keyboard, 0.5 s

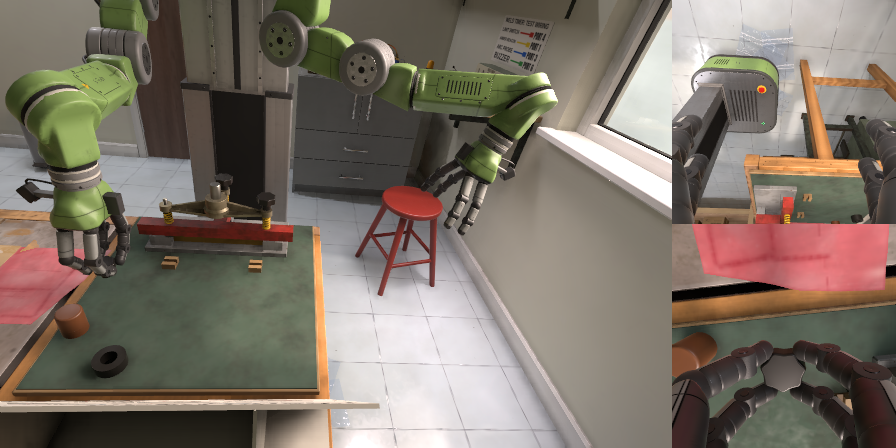R -340 420 450, 0 100 -1, 1 1 100, 15, tips 19 -16 146, 18 15 146, -18 12 145, -18 -13 145. L 274 356 648, -38 93 -4, 11 0 -99, 126, tips 18 74 147, 18 -74 147, -18 -74 147, -18 74 147. Base. Camera 487, 6 55 83, 99 -12 0

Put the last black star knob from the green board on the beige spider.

R> d20 r38 w47 q47 x15 thumb -1 3 -2 index 0 -5 -3 middle 0 -3 -1 ring 0 4 -2
